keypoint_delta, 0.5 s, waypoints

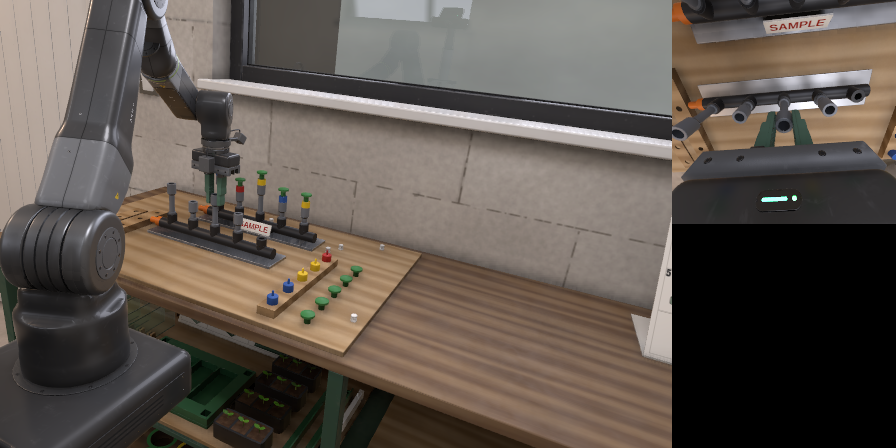R -266 372 1131, 0 100 0, 91 0 -42, 22. Base. Camera 508, 3 34 94, 100 -10 0

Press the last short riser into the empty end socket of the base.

R500494501486500505513500492
